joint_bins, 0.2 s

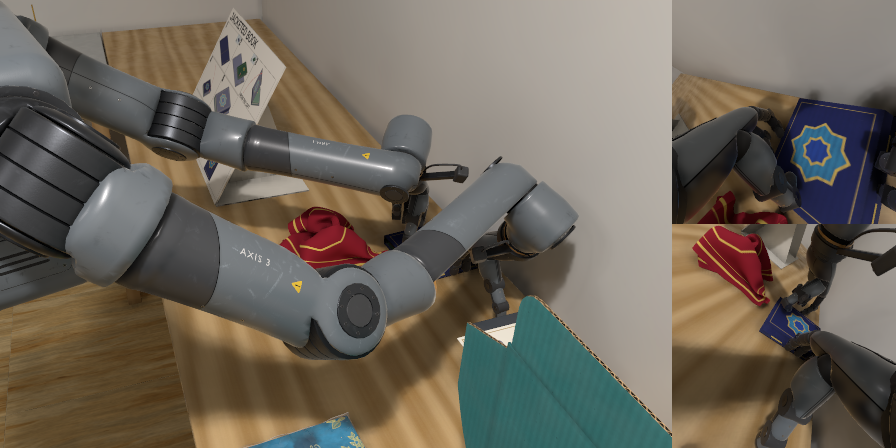R joints 43 23 -20 61 64 -76 -60, 664 -164 793, 1 -3 -100, 28 96 -2, 96, tips 17 -22 117, 30 113 119, 6 116 119, -19 116 116. L joints 55 3 -48 48 17 -86 94, 672 18 796, -13 -13 -98, -68 -71 19, 34, tips 17 -13 110, 27 -81 111, 6 -44 75, -13 -41 67. Torso joints 641. Base. Camera 18 -730 1448, 46 70 -54, 84 -54 1

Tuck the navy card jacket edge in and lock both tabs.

128 128 128 128 128 128 128 255 128 128 128 128 128 128 128 128 128 128 128 128 128 128 128 128 128 128 128 82 128 128 128 128 128 128 128 128 128 128 128 128 128 128 128 128
